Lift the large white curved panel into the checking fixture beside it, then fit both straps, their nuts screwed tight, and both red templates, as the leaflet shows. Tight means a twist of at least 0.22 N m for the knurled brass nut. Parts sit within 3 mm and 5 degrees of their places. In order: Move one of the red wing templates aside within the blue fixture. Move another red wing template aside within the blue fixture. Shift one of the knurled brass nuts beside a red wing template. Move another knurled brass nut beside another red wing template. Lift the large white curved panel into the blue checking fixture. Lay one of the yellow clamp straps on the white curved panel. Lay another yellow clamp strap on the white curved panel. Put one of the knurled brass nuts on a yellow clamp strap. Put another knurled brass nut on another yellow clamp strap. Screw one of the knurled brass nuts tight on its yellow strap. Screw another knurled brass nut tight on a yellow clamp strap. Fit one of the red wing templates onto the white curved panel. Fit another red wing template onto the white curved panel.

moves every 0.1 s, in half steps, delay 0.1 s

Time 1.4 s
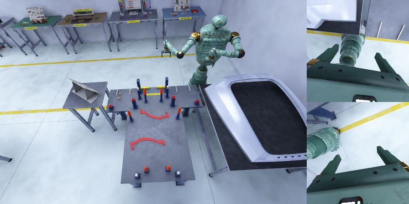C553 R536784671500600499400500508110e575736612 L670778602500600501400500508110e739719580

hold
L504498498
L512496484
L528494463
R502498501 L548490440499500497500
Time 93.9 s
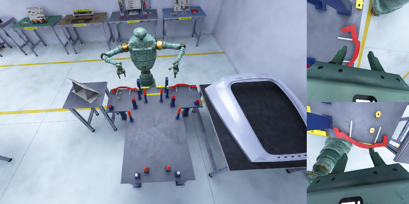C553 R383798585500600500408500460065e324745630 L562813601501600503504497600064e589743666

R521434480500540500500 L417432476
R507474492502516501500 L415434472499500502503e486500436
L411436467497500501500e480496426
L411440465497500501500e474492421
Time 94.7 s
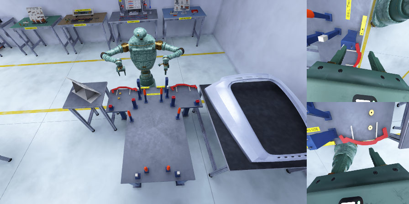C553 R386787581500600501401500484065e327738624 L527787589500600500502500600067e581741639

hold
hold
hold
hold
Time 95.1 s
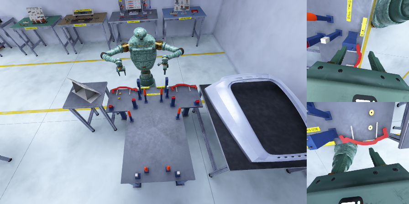C553 R386787581500600501401500484065e327738624 L526787589500600500502500600067e580741636

B502498499
B507494497
B513488495
B516484494
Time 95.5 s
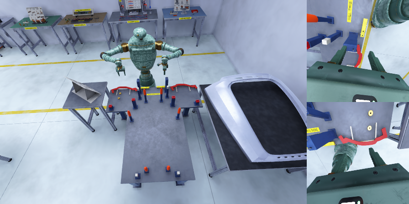C553 R384786580500600500401500484065e326738623 L524787587500600500503500600067e578741635

L497500498 B516484494
B512488495
R504496505
hold
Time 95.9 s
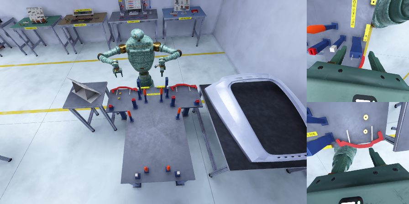C553 R376787574500600501401500486065e319738619 L516787579500600500504500600067e572741626

hold
hold
hold
hold
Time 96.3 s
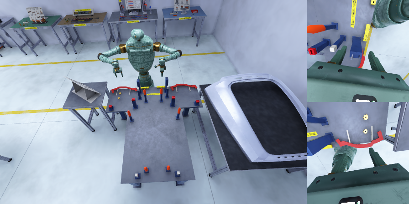C553 R376787575500600501401500486065e319738619 L516787579500600500504500600067e572741626

hold
hold
hold
R497506501500502500500
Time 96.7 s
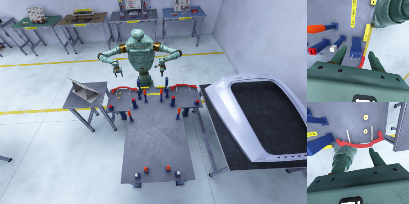C553 R377787575500600501401500486065e319738619 L517787579500600500504500600067e572741626

R486540497500514500500
R472578493500526500500
R465598493500534500500
R463602492497536501496
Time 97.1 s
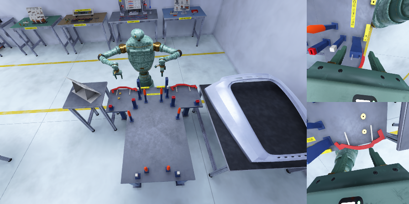C553 R373797574500600501400500498065e318742620 L517787579500600500504500600067e572741626

R463602492497534501500
R463602492497534501500
R463600492497534501500
R464600491497534501500
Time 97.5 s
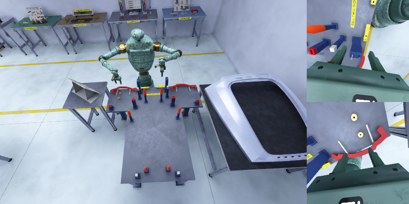C553 R366819572500600501403500523061e317750624 L517787579500600500504500600067e572741626

R464600491497534501500
R467592493498532499500
R479558497498522499500
R491522499
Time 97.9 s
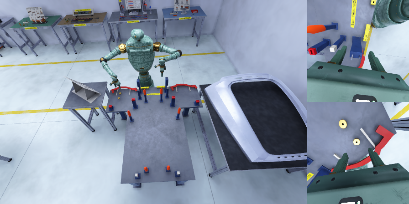C553 R359839570500600501411500545061e318757625 L517787579500600500504500600067e572741626

hold
hold
hold
R503534499
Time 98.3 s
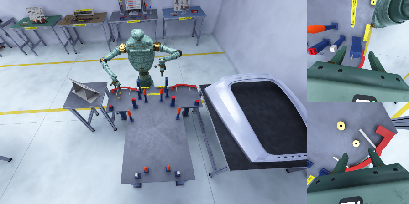C553 R358840570500600500412500547061e318758625 L517787579500600500504500600067e572741626

R506568497
R507582495501500503500
R506578497
R505564499
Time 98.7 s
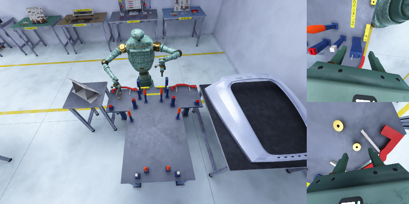C553 R360853569499600501412499547061e322764623 L517787579500600500504500600067e572741626

R504550500
R503536499
R500528500
R500526500
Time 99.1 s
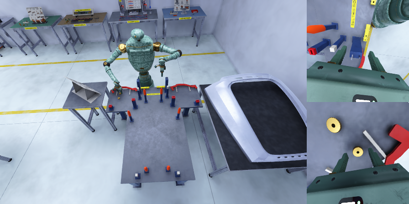C553 R360863569499600500412499547061e326770621 L517787579500600500504500600067e572741626

R499522502
R497514501
R500504500
hold
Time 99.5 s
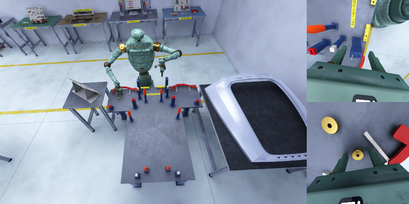C553 R360867569499600500412499547061e328772620 L517787579500600500504500600067e572741626

R502498501500498500460
R500498500500498500460
R500500500500500500460
R500500500500502500467
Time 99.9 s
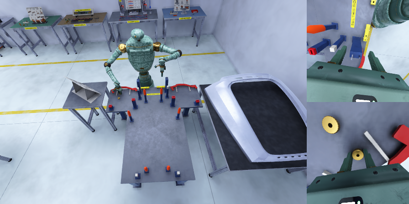C553 R360867569499600500411499546033e328772620 L517787579500600500504500600067e572741626

hold
hold
R502470501
R502442501498500499500
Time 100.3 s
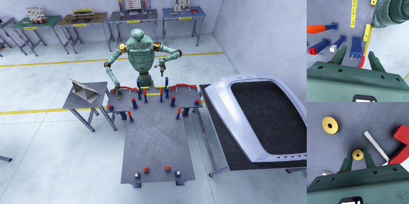C553 R360867569499600501412499547033e328772620 L517787579500600500504500600067e572741626

R501426503
R503432506
R514464515498502499500
R526502524497504501500
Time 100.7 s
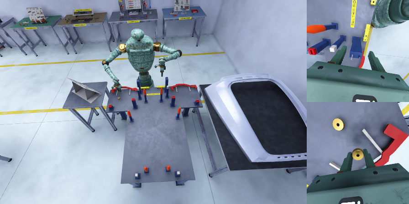C553 R361853570500600499412500547033e323766623 L517787579500600500504500600067e572741626

R535530520500502500500e513514489
R541540509503496499500
R527546502
R511548502
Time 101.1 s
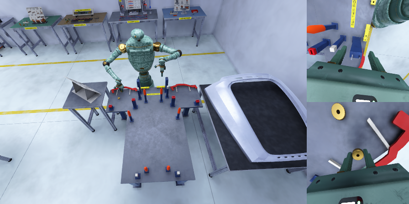C553 R368859573500600500412500547033e325768621 L517787579500600500504500600067e572741626

R499540502
R499528502500500500527
R500514500
hold
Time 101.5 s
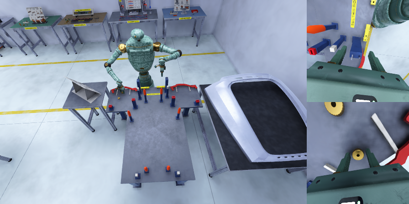C553 R369867573500600500412500547060e328773620 L516787579500600500504500600067e572741626

hold
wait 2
R500468500
R500438500
R497426494500502500500
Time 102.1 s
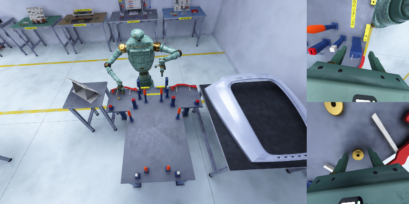C553 R369865573500600500412500547060e328772620 L517787579500600500504500600067e572741626

R493430484501508498500
R483440461501522498500
R475452439500538500500
R468458427500544500500
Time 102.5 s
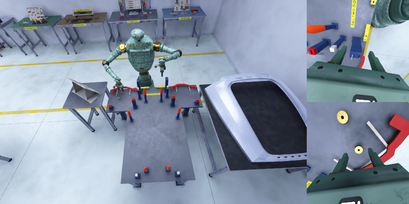C553 R367851569500600500415500553060e324765620 L517787579500600500504500600067e572741626

R467458421500546500500
R465460420500546500500
R468462427497542501500
R480476454497526501500
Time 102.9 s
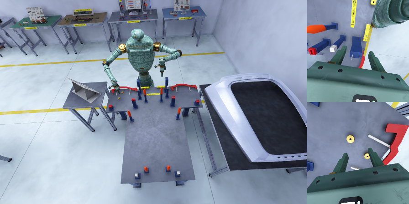C553 R360843553500600501437500578060e328763613 L517787579500600500504500600067e572741626

R493490484
R498498499500502500500
hold
hold
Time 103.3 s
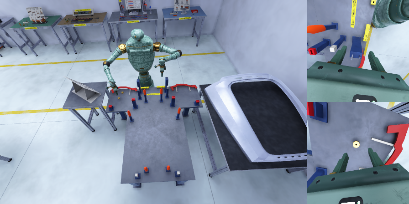C553 R357840547501600500447500585060e330762611 L517787579500600500504500600067e572741626

R501500503
hold
R499506502
R504534498
